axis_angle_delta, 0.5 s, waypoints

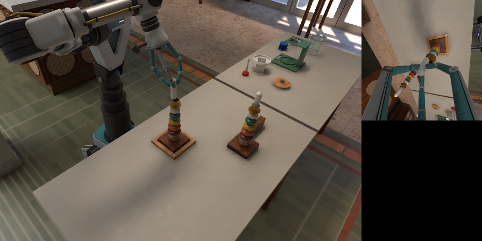R 491 -139 329, 41 5 -91, -57 80 -21, 18, tips 0 -14 198, 15 9 199, -12 7 199. Base. Camera 912 -789 864, -37 63 -68, 84 54 5

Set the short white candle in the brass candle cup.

position: 0.5 1.3 -0.6; rotation: 0.23 -0.12 0.97 2.2; gripper: 0.3; thumb: 0.0 0.9 -0.2; index: -1.4 -0.7 -0.5; middle: 1.3 -0.8 -0.5
base: 0.0 0.0 0.0
